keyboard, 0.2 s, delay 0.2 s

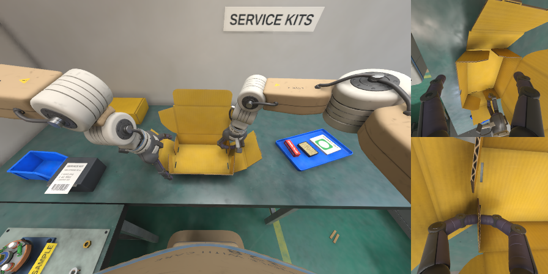R 103 496 373, -8 99 14, -100 -8 0, 0, tips 0 -9 129, 0 6 128. L -128 406 272, 25 91 34, -11 -32 94, 126, tips 0 74 146, 0 -74 146. Base. Head 0 48. Camera 1333, 0 75 67, 100 0 0

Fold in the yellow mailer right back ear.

L> a1 f13 w5
